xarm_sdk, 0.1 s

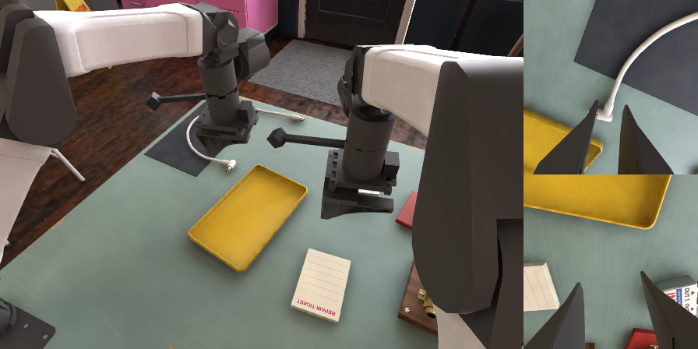R 429 -106 49, 2 -3 -100, 99 16 1, 60. L 481 147 48, 1 -4 -100, 99 12 1, 26. Camera 72 -154 485, 62 29 -73, 39 -92 -4
right.set_servo_cartesian([429.3, -106.0, 49.0, 179.4, 1.8, 99.5])
right.set_gripper_position(680)
left.set_servo_cartesian([481.4, 146.7, 48.1, 179.6, 2.3, 96.9])
left.set_gripper_position(297)

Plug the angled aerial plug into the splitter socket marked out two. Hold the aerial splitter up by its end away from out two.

right.set_servo_cartesian([437.1, -104.5, 49.3, 179.4, 1.8, 99.5])
right.set_gripper_position(683)
